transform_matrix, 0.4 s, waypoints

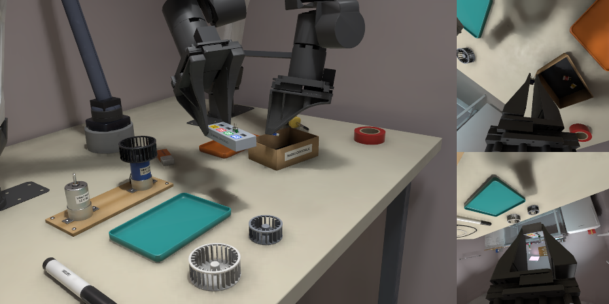R 342 -55 117, 64 -27 -72, 40 92 1, 34. L 356 74 80, -1 -28 -96, -42 87 -25, 10. Camera 772 -553 325, -59 72 -36, 78 62 -4
right matrix: -0.657 0.397 0.641 0.342 0.294 0.918 -0.267 -0.055 -0.694 0.013 -0.720 0.117; gripper: 0.034
left matrix: -0.907 -0.422 -0.014 0.356 -0.402 0.872 -0.279 0.074 0.130 -0.247 -0.960 0.080; gripper: 0.010

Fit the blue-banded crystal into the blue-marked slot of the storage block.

right matrix: -0.656 0.398 0.641 0.342 0.296 0.917 -0.267 -0.055 -0.695 0.014 -0.719 0.117; gripper: 0.024
left matrix: -0.726 -0.686 -0.037 0.390 -0.544 0.607 -0.580 0.025 0.420 -0.401 -0.814 0.110; gripper: 0.009
